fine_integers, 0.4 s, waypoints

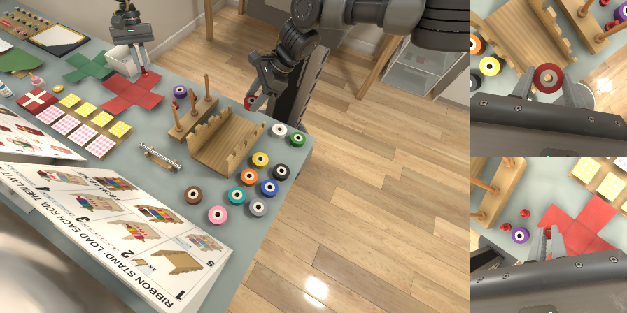R 547 -286 953, 25 30 -92, 78 -63 0, 11. L 449 64 943, 32 -32 -89, -71 -70 -1, 47. Camera 903 304 1437, -45 -29 -84, -58 81 3
54693,-28639,95337,-26363,-12554,-5363,1057,44925,6391,94305,26731,-11206,6387,4676

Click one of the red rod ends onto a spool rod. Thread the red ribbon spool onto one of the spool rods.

51141,-30561,97832,-22920,-16473,-5312,0,43521,-3792,97564,26671,-11286,6375,3860
